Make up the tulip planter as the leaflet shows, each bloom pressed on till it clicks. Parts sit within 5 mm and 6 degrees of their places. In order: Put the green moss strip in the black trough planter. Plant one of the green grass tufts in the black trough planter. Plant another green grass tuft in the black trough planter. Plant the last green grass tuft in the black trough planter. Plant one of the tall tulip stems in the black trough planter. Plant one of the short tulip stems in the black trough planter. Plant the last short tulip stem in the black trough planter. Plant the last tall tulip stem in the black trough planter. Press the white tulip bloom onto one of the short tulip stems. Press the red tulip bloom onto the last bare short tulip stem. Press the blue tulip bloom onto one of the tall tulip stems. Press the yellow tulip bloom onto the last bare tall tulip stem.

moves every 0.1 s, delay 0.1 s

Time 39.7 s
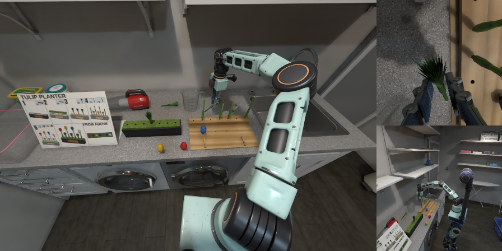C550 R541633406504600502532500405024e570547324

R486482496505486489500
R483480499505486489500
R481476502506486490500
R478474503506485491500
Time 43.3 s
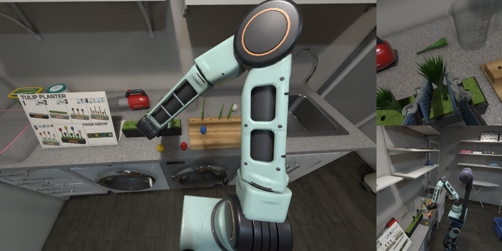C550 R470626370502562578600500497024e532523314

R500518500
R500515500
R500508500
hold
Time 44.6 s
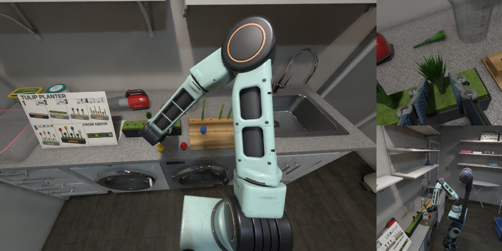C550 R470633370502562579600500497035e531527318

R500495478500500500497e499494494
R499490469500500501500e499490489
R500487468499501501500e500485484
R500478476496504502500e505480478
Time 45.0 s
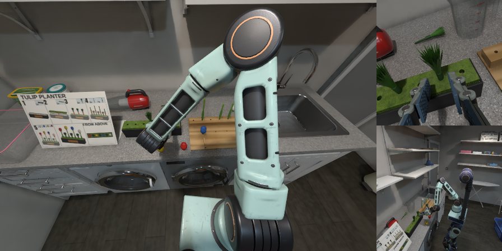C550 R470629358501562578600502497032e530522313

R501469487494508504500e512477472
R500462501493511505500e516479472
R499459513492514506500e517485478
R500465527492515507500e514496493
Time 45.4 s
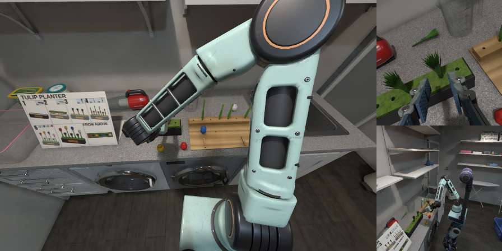C550 R470611359509571569597509478032e536514302

R502475538493515507500e509506509
R504486545493516507500e504513520
R504495546494516507500e500519526
R502503545495516507500
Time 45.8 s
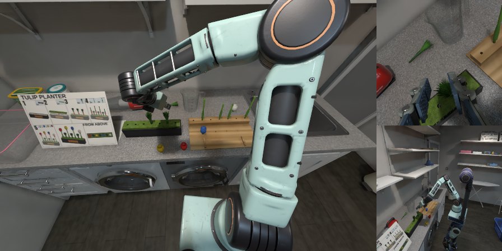C550 R471606375515579559589515457032e539519309

R501509542495516508500
R500514538496516508500
R499518536497516508500
R498521534498515508500
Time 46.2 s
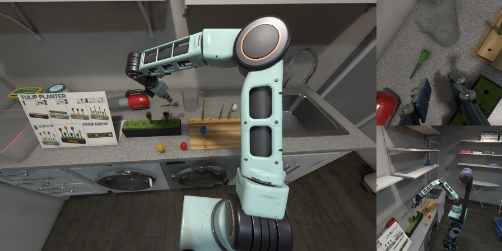C550 R472612393519586548573520435032e534530321

R497523532498515509500
R497525531499516509500
R496526529499516509500
R496528529500516509500e490531518
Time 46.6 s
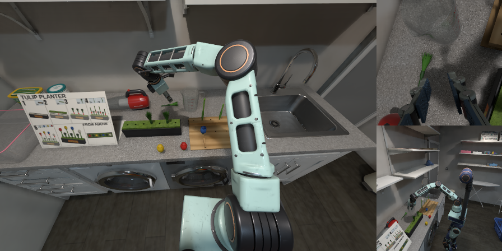C550 R470623406519590540552525418032e529543330

R497528528500516509500
R496527527501516509500
R496527527502516509500
R496526525502514509500
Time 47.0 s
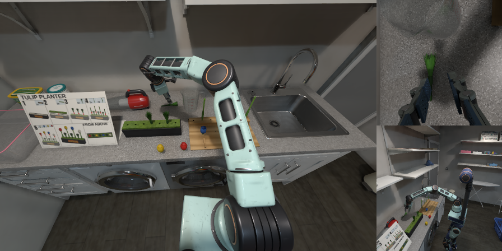C550 R469635418516592535526530408032e523557336

R497524522502513508500
R498517516502510506500
R498511511502506504500
R499505506
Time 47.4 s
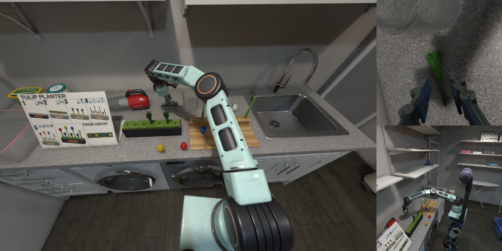C550 R469644426513593534508533406032e519565339

R500502501501501500500
hold
R500499500
R500501501
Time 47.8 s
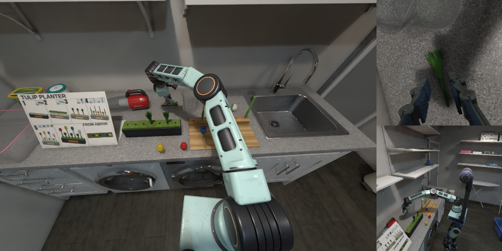C550 R469644426513593535508534406032e519566339

R500509504
R500518507
R501520507
R501517506
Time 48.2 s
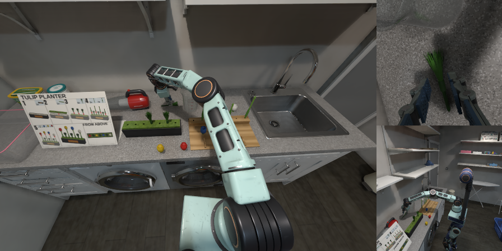C550 R469651429513593534508534406032e517570339

R502514506
R502513505
R501507503
hold
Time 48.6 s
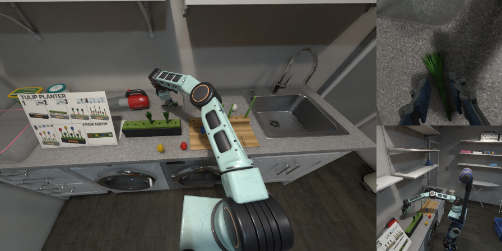C550 R470655430514593535508534406032e516574340

hold
R500500500500501500477
hold
hold
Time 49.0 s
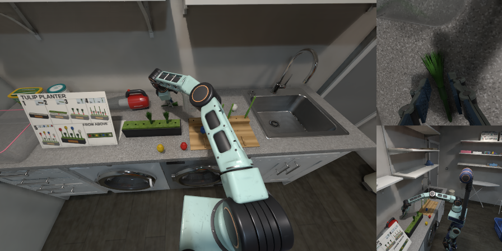C550 R470655431514593535507534406025e516574340

hold
hold
hold
R500498500
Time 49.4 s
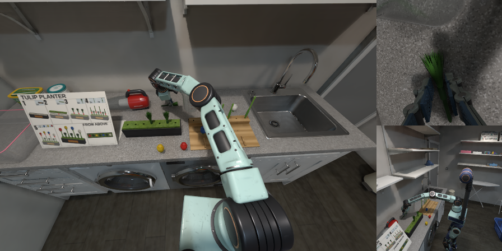C550 R470655431514593535507534406022e516574340

R500490500
R500481500
R500479500
R501483500
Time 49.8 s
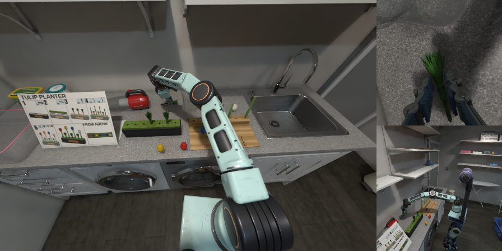C550 R469649431514593535507534406022e516571340

R500491500
hold
hold
hold
R497496496500497497500
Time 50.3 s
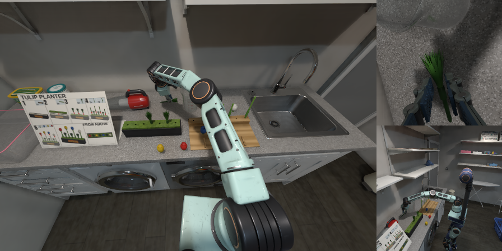C550 R469646431514593535507534406022e516570339

R493492492500493494500
R489487487500489491500
R487484485500487489500
R486483484501487488500
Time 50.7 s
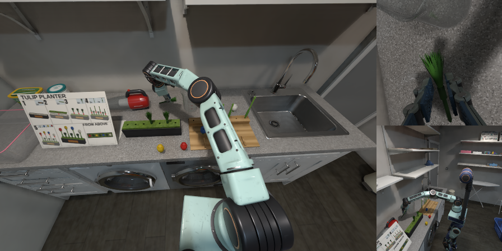C550 R466642426519591537522532408022e512566337

R485483483501487488500
R485483483502486488500
R485483483502486489500
R485483483503487489500
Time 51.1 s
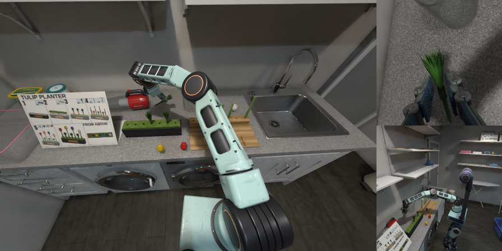C550 R459635419526586544547528416022e508559334

R484484482504486489500
R484485482505486489500
R485485483505487489500
R484485483506487489500
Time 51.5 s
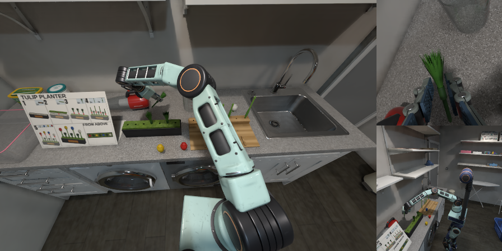C550 R452627412530578555568524430022e505551329

R484486482507487490500
R485487481507486490500
R485488481507486490500
R484489481508487491500e497488490
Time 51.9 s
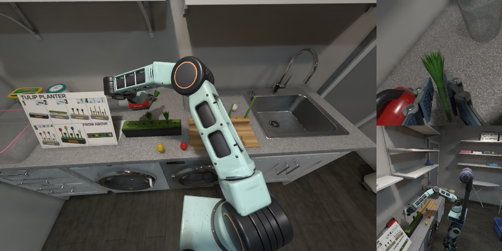C550 R445621404528567569584518449022e503544324

R485489480509487492500
R485490480510487492500
R485490479511487493500
R485491478511487494500
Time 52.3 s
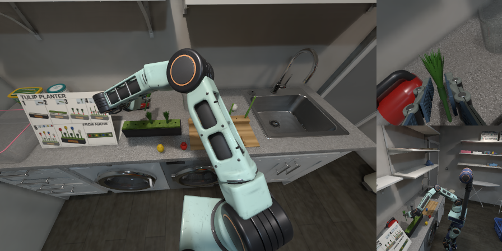C550 R438616394518550584595512472022e501539319

R487492478511487494500
R488493478511487494500
R488494477512488495500
R489495476513488496500
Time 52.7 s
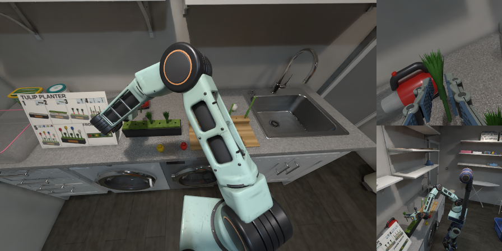C550 R433613385506536593599507491022e498535314

R489497475513488497500
R490499475513488498500
R491500474513488499500
R493498477512490500500
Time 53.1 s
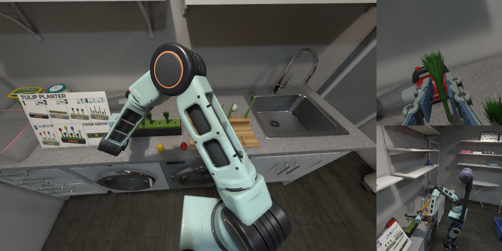C550 R428612374489516598599503511022e494535312

R495498481511492500500
R496506487508494500500
R498516493506497500500
R499519497
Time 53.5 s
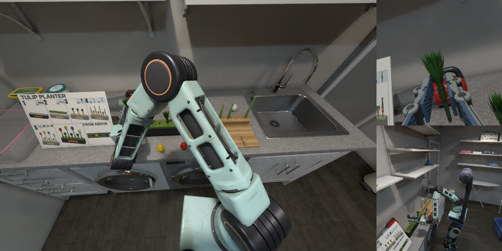C550 R426613367478502597597500522022e488540312

R499517499
R500510500
hold
hold
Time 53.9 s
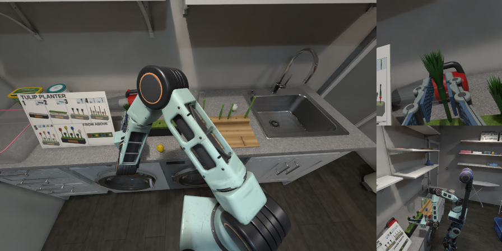C550 R425619366478500597597500522022e486544314

hold
R501507500
R501512501
R500512501
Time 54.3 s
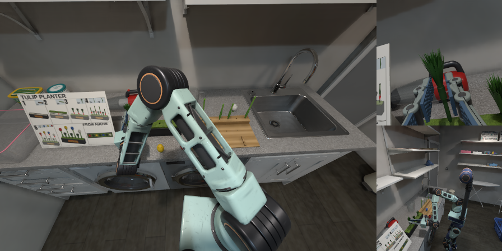C550 R426621366478501597597500522022e485546315

R500510500
R500511500
R500513500
R500516500
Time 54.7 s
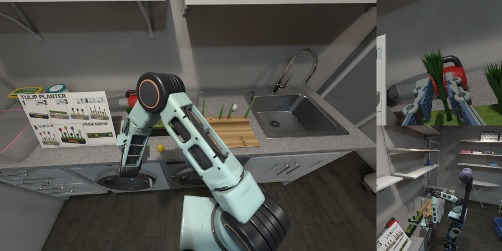C550 R426626367478500597597500522022e483551316

R500518500
R500518500
R500517500
R500510500
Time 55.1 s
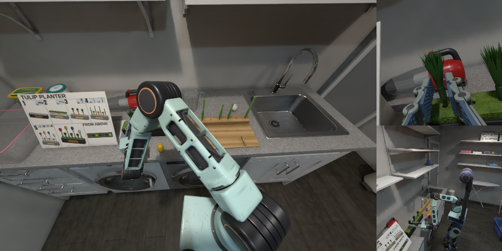C550 R426634366478500597597500522022e480558317

hold
hold
R500500500500500500514
R500500500500500500511
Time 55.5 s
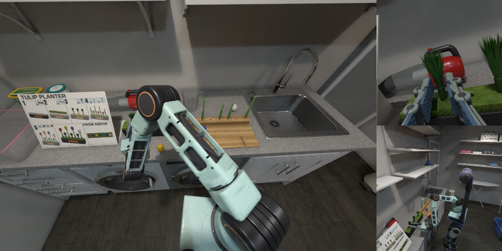C550 R426635367478500597597500522023e480558318

R500500500
hold
hold
hold
R503500490
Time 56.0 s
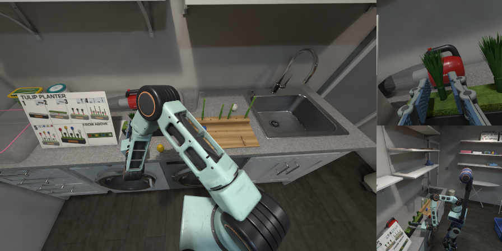C550 R426635366478500597597500522033e480558318

R505500479
R507499470
R509500466498500500500
R510499468495500499500
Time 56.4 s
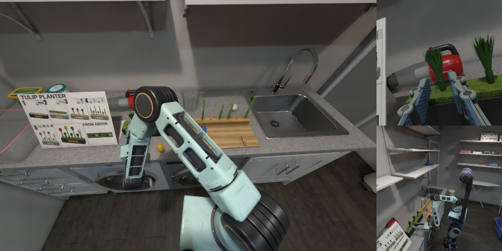C550 R429635354477502597597500523033e478558316

R511498474491501498500
R512497485487501497500
R513496495484500496500
R512495503483500495500
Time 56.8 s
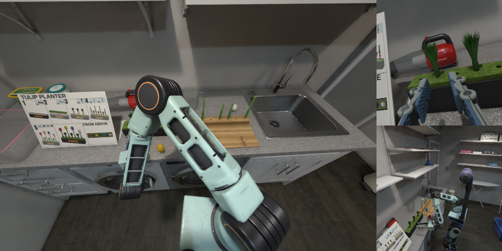C550 R434634347478521595597500523033e486548316

R511495507483500495500
R510495509484500496500
R509495509485500497500
R506497507489500497500
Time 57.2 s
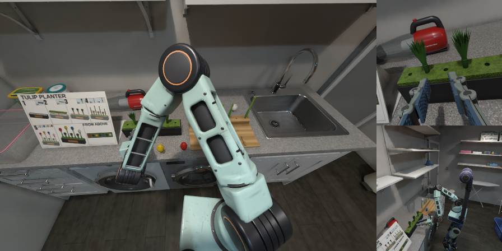C550 R438632350480544587597500523034e502534316

R504498505493500498500
hold
hold
hold
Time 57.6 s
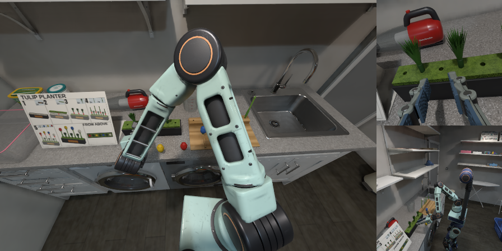C550 R439631351480550584597500523034e507530315

B499499500
B494495500
B485488500
B475480500
B467474500
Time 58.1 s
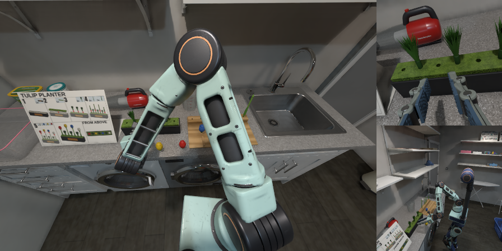C550 R439632351481550584597500523034e506531317

B463470501
B465472501
B471476500
B479483500
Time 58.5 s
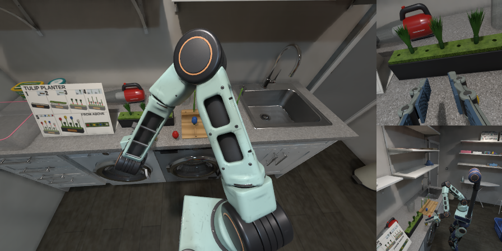C550 R439631352480550585597500523033e506531316

B490492500
hold
hold
hold
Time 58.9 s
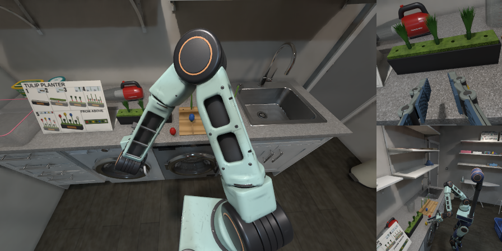C550 R439632351480550584597500523033e507531315

hold
hold
hold
R509497507
R519494514
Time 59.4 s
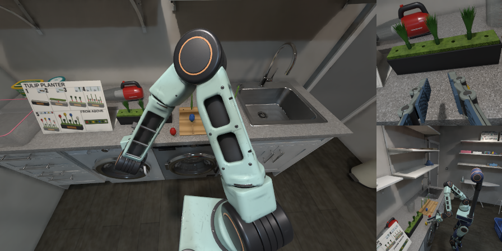C550 R440631352480550584597500523034e508530315

R531491522499501500500
R537489527
R540487530498501500500
R542487530498501499500
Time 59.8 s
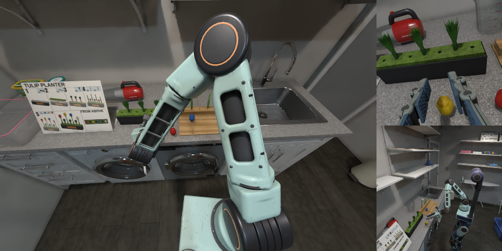C550 R454627362481551584598500522033e523522311

R542487530499501499500
R541488530499501500500
R540488530499501500500
R541487530499501499500
